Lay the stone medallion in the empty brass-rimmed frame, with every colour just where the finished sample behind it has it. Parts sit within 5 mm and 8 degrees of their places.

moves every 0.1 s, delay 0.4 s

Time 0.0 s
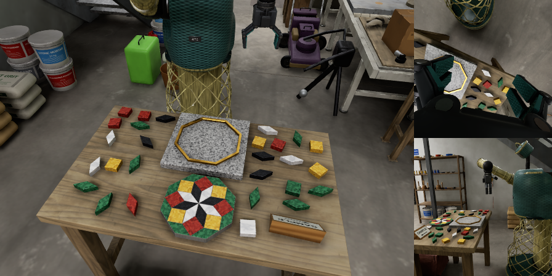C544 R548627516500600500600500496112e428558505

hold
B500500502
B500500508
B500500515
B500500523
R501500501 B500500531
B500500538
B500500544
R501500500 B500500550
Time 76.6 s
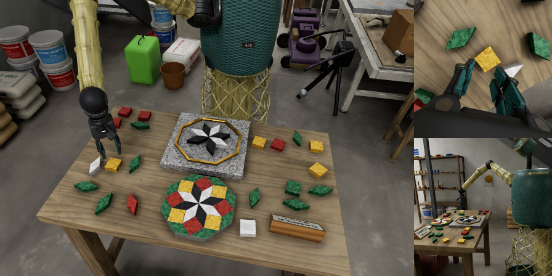C544 R401693434500600501407501462043e394561528

R494501498e499503499
Re501499500
R501499501499500500500
hold
hold
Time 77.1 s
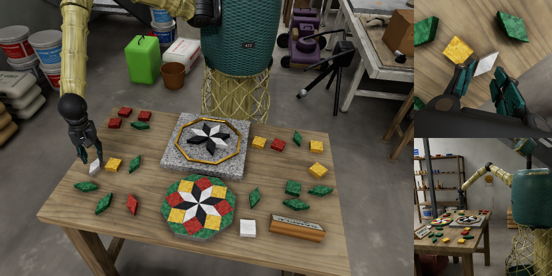C544 R387696430500600501404500473043e391568527

hold
R501504500500503500500
R501509501500505500500
R501512501500504500500
R501513501500503500500
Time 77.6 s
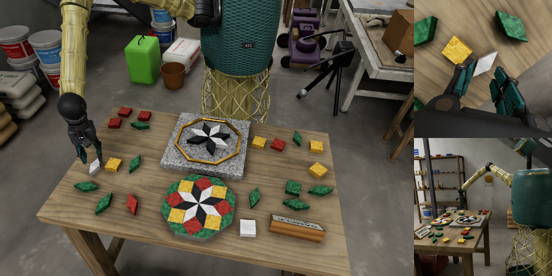C544 R387696430500600500404500473043e390568527

R501512501
R501509501
R501505501
hold
R501499500
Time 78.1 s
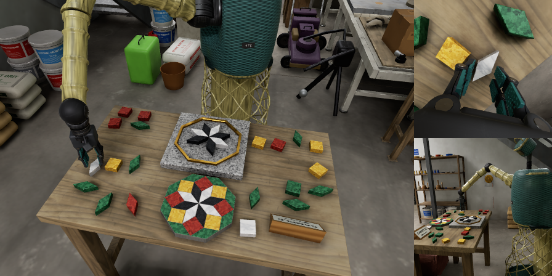C544 R387702430500600500402500480043e391570525

R501499500500500501481
hold
hold
hold
hold
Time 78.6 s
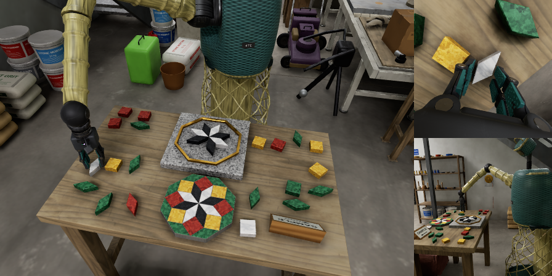C544 R387704430500600500402500480043e391571524

hold
R500490500
R502480501e502488506
R513472503e506480507
R525469505500502500500e509476507
R538474507500503500500e514474504
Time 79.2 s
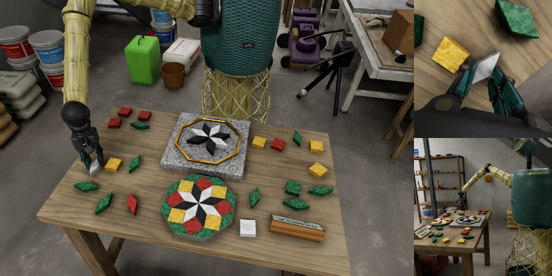C544 R387704430500600500402500480034e391571524

R546482509501504500500e518474500
R550488510501505500500e521476496
R551490510500505499500e522477495
R550494511500506499500
R550495511500506500500
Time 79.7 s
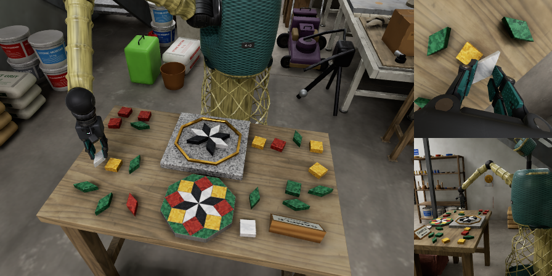C544 R396691432500600500402500482034e395560528

R551496511500506500500
R552496510500506499500e529482490
R551497511501507499500
R551498511501507500500
R551499510500506500500
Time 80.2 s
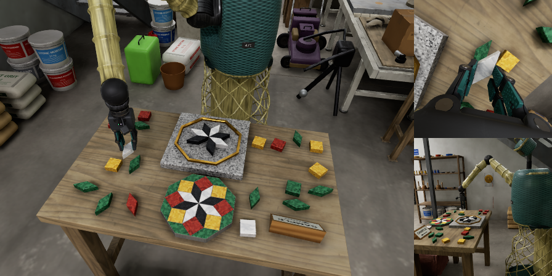C544 R424687438499600500400499493034e409546524

R551500510500506499500e536486488
R551500511500506499500
R550500510500506500500
R549501510500505500500
R547502510500504499500
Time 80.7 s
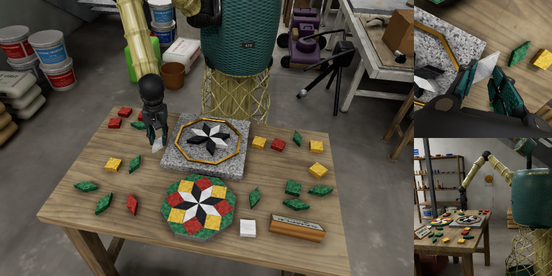C544 R452686444499600501400499505034e427537518

R541502509500504499500
R532502507500503500500e516500494
R523502505500502500500e507502495
R515502503e505501497
R507501501e503500499
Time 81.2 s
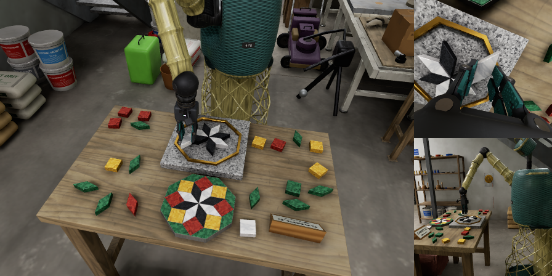C544 R479687450500600501401499515034e448531512

hold
hold
R500499500
hold
hold
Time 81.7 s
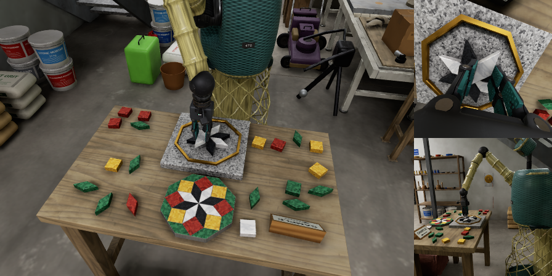C544 R491688453500600501402499519034e455531509

R500503499500501500500
R500506499
R500508499
R501508501
R502507503
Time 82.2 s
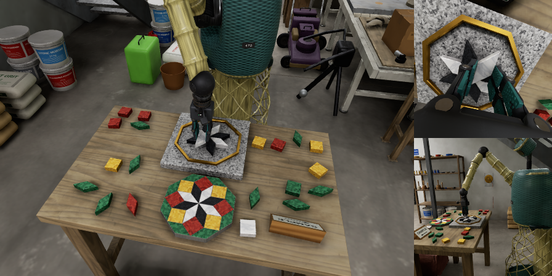C544 R491688453500600501402500519034e455531509

R503506504
R502505503
R501505501
hold
R500501500500500500510
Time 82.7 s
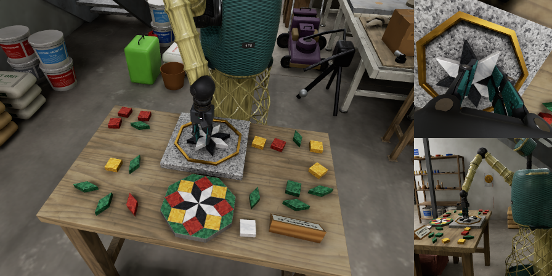C544 R491693453500600501402500520034e456533506

R500500501500500500506
hold
hold
hold
hold
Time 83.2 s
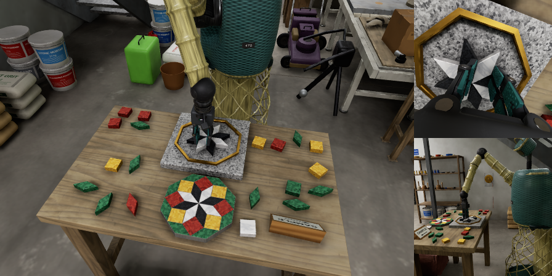C544 R492695453500600501402500520043e458534505

hold
hold
R500501500
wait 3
R494494504
R486489509
R474489518
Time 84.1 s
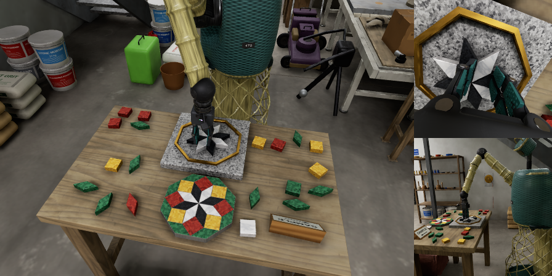C544 R491695453500600501402500520040e457534505

R464493524500500500528e477488522
R458496527e475489523
R456498529500500500500e471491524
R454499530e470493525
R454499529e471494526
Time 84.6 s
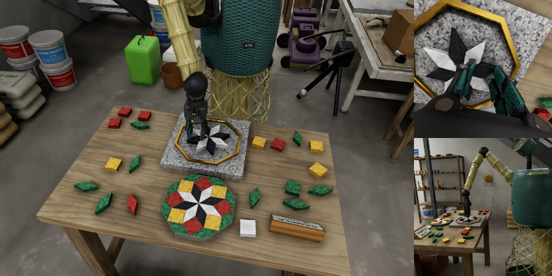C544 R483691459500600501402500520040e452531510

R455500529e472496526
R455501529e473497527
R454501530e473498527
R454501530e473499528
R454502529e474500529
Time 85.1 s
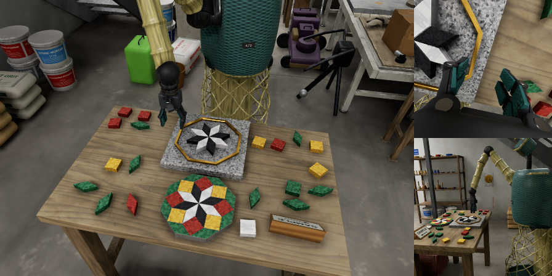C544 R458690475501600500402501519068e436527524

R454503529e474502529
R454503529e475502530
R454504529e476503530
R455505528e477505530
R457505527e485503523
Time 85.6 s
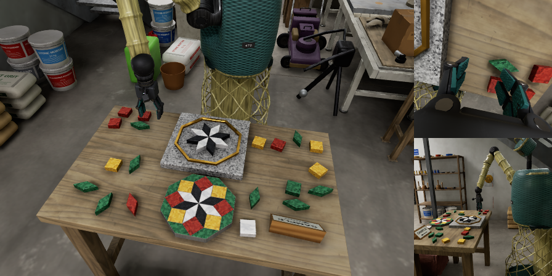C544 R432692491501600500402501520068e418526541

R462506524501499501500e497499510
R469505519e504497500
R477504514e502499498
R485503509e499500500
R492502505e500501499
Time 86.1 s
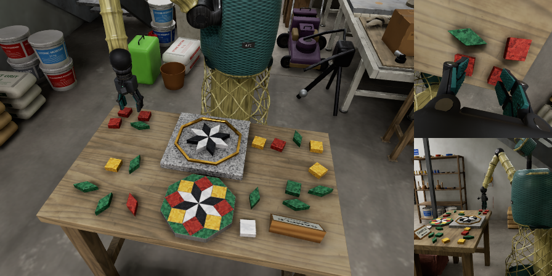C544 R407694506501600500402501519068e404529558

Re501500498
hold
hold
hold
R500504500500503500500
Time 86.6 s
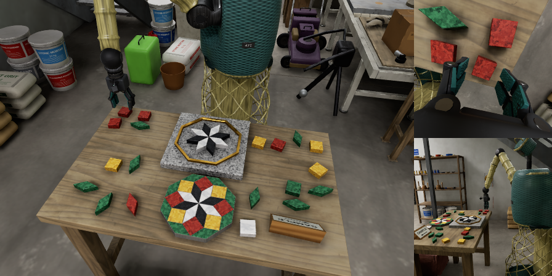C544 R398697512500600500402500519068e403529560

R499509500500506500500
R499512500500506500500
R500513500
R501511500500501500500
R501508500
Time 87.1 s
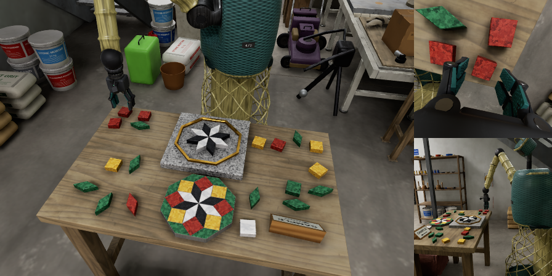C544 R398698512500600501402500522068e403529559

R500504500
R500502500
hold
hold
R501499500499500500471
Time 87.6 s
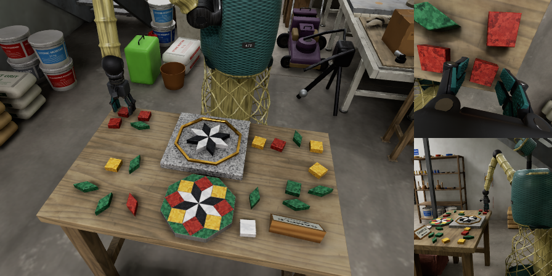C544 R398704512500600501403500526068e403533552

hold
hold
hold
hold
hold
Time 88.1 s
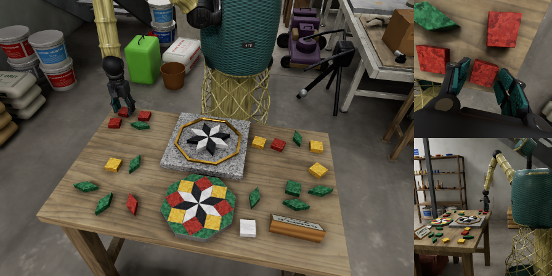C544 R398704512500600500403500526052e403533551

R503490498500501500500
R508480494
R519475486500503500500e519483502
R531475477501505500500e526483491
R538479470501506501500e528485484
R541483468500507500500e529489479
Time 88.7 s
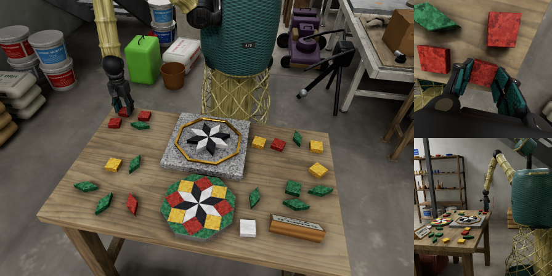C544 R398703511500600500404500527049e403532553

R542487468499509499500e530492476
R543490467499510499500e529494475
R543492465500510500500e529497474
R543493465500510500500
R544495466499511499500e521502478
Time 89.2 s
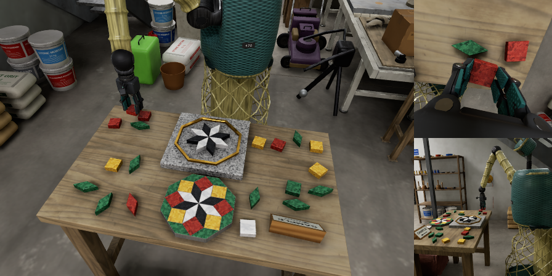C544 R415691499499600501407499536049e417524547

R544496466499512499500e513505480
R543497466500512499500e507509482
R543498465499511500500e509509481
R543498465499511500500e513510479
R544498465499511499500e514510478
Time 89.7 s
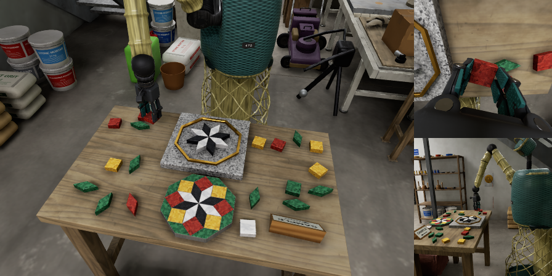C544 R439687480500600501415499553049e434522532

R544500465499510499500e510514477
R543501465500510500500e514514476
R542502466500509500500e513515476
R542501467499508499500e516514477
R537502472499507499500e520511480
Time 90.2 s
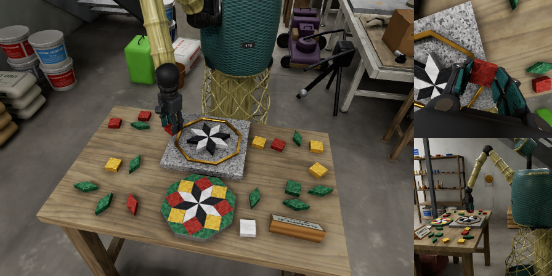C544 R463686461500600501429499570049e442526520

R530502477499505500500e513512483
R521502483499503500500e501512488
R513501489499502499500e499508492
R506501495e500504496
Re500501499
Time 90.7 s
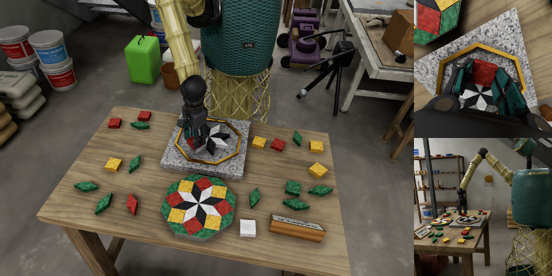C544 R486687444500600501441499581049e452534507

hold
hold
hold
hold
R499503500
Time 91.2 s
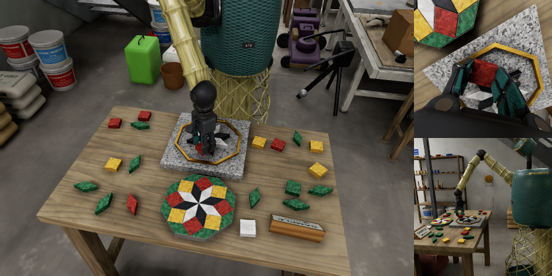C544 R493688438501600500444500583049e453538503

R498506500
R499508500
R501509500
R502507502
R503505504
